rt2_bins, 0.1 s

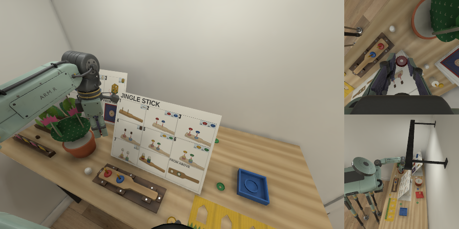R 618 280 169, -6 8 -99, 90 43 -2, 30. Base. Camera 242 0 544, 78 0 -62, 0 -100 0

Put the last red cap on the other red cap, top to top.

0 113 124 118 128 128 123 213 128 128 128
